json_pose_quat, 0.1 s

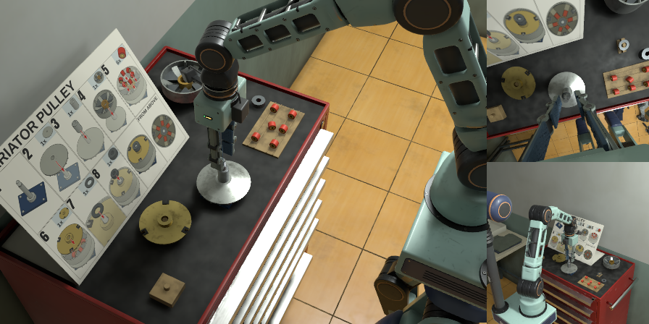R 493 122 111, 0 1 -100, 0 -100 -1, 34. Base. Camera 89 809 1085, 29 -55 -78, -89 -46 0
{"arm": {"position": [0.493, 0.122, 0.111], "rotation": [0.004, -1.000, 0.000, -0.001], "gripper": 0.034}, "base": [0.000, 0.000, 0.000]}

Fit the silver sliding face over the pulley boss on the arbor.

{"arm": {"position": [0.511, 0.095, 0.136], "rotation": [0.004, -1.000, 0.000, 0.000], "gripper": 0.045}}
